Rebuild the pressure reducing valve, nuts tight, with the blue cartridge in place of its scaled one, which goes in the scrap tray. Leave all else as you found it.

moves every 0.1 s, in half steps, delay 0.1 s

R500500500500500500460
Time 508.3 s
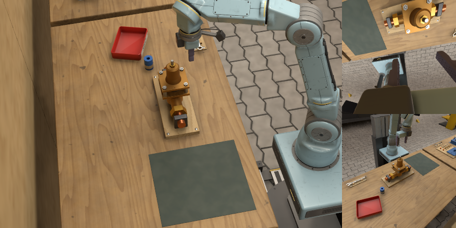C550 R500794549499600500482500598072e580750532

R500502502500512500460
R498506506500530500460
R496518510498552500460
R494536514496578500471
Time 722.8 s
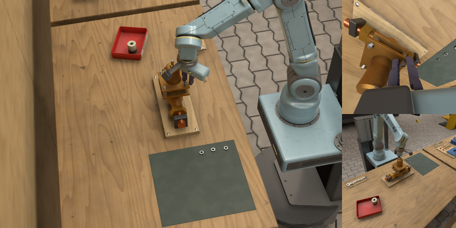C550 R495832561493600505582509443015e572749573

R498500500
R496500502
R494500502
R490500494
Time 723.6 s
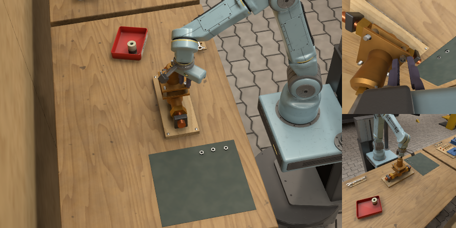C550 R492832557493600505582509443015e568750572

R502500492
R516500506
R522502518
R524500528
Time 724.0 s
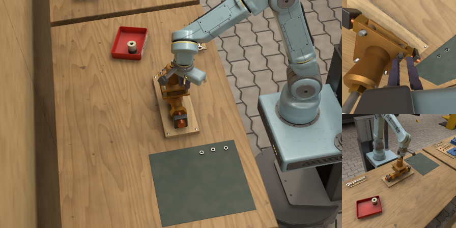C550 R493833558492600505582509443015e570750572

R528500530
R514500520
R498500510
R482502494
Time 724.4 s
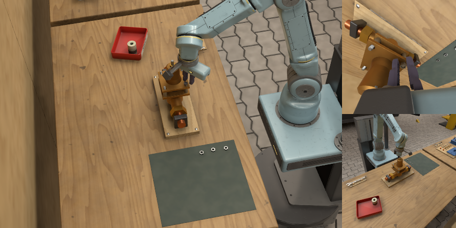C550 R496833562493600505582509443015e573749573

R480500478
R476498470
R476500472
R488500482
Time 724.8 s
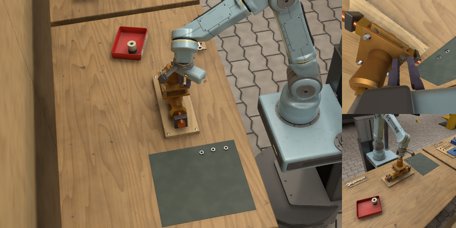C550 R492833557493600505582509443015e568750572

R504502490
R516500504
R522500518
R524500528
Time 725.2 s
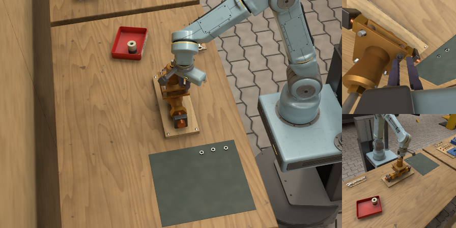C550 R493833557492600505582509443015e569750572

R528500530
R514500520
R498500510
R484500494
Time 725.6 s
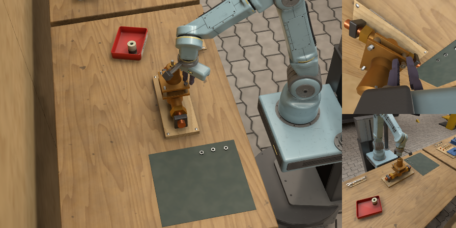C550 R495833562493600505582509443015e573749573

R480500480
R476500472
R478502472
R488500480
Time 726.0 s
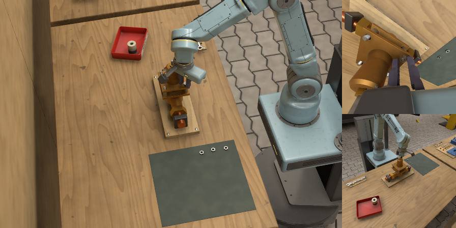C550 R492833557493600505582509443015e568750572

R502500490
R516500506
R522500518
R524500528
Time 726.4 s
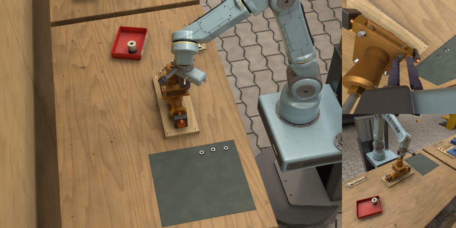C550 R493833558492600505582509443015e570750572

R526500530
R514500520
R498500510
R484500494
